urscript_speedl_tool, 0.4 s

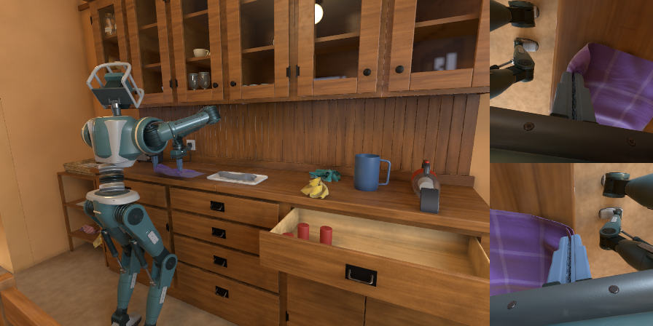R -405 343 1588, 0 100 1, -32 1 -95, 2. L -600 344 1725, 1 100 1, 56 -1 83, 2. Base. Camera 599, -1 20 98, 100 3 0

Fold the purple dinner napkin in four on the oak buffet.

speedl(in_tool([0.000, 0.002, 0.003, -0.02, 0.00, 0.00]), a=5) # right
rq_move(248) # right
speedl(in_tool([0.000, -0.003, 0.003, 0.01, 0.00, 0.00]), a=5) # left
rq_move(248) # left
set_base([0.000, 0.000, 0.000])
